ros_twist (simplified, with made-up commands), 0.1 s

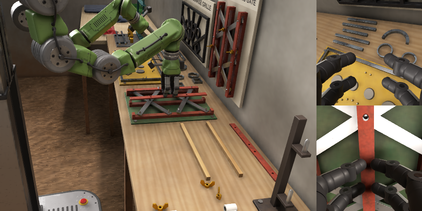R 516 -21 908, 1 0 -100, 9 100 0, 5, tips 19 -11 145, 18 10 145, -18 10 146, -18 -14 146. L 531 362 1040, 62 45 -64, 32 -89 -31, 36, tips 18 26 147, 18 -26 147, -18 -26 147, -18 26 146. Base. Camera 131 -1098 1447, 27 84 -46, 96 -28 5

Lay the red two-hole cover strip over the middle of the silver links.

right_twist: {linear: {x: -0.001, y: -0.003, z: -0.029}, angular: {x: 0.00, y: 0.00, z: 0.00}}
right_gripper: {position: 0.000}
right_thumb: {thumb_x: 0.000, thumb_y: 0.000, thumb_z: 0.000}
right_index: {index_x: 0.000, index_y: 0.000, index_z: 0.000}
right_middle: {middle_x: 0.000, middle_y: 0.000, middle_z: 0.000}
right_ring: {ring_x: 0.000, ring_y: 0.000, ring_z: 0.000}
left_twist: {linear: {x: -0.004, y: -0.001, z: 0.002}, angular: {x: 0.00, y: 0.00, z: 0.00}}
left_gripper: {position: 0.036}
left_thumb: {thumb_x: 0.000, thumb_y: 0.000, thumb_z: 0.000}
left_index: {index_x: 0.000, index_y: 0.000, index_z: 0.000}
left_middle: {middle_x: 0.000, middle_y: 0.000, middle_z: 0.000}
left_ring: {ring_x: 0.000, ring_y: 0.000, ring_z: 0.000}
cmd_vel: {linear: {x: 0.000, y: 0.000}, angular: {z: 0.00}}
